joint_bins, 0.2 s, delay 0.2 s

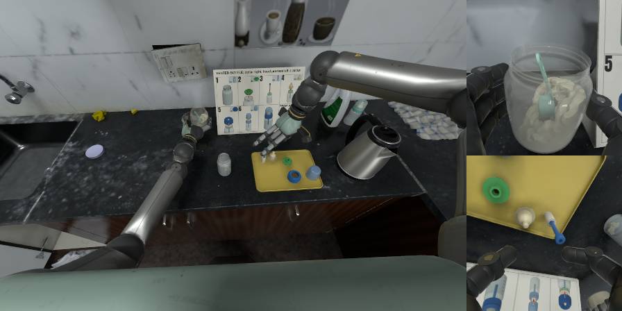R joints 96 42 -103 93 -71 10 22, 570 -197 140, 2 21 -98, -50 85 17, 46, tips 0 -39 137, 23 100 131, 0 25 131, -23 102 129. L joints 16 10 -24 81 9 -13 105, 767 135 97, 98 -16 -14, -16 -99 1, 77, tips 0 51 145, 23 -44 146, 0 -44 146, -23 -44 146. Torso joints 773. Base. Head -2 54. Camera 129 -4 670, 59 -2 -81, -4 -100 0

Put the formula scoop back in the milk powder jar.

126 126 118 122 126 123 101 63 128 131 128 128 128 128 128 128 128 128 128 128 131 125 129 113 129 139 129 126 128 128 128 128 128 128 128 128 128 128 128 128 128 128 128 128 128 128
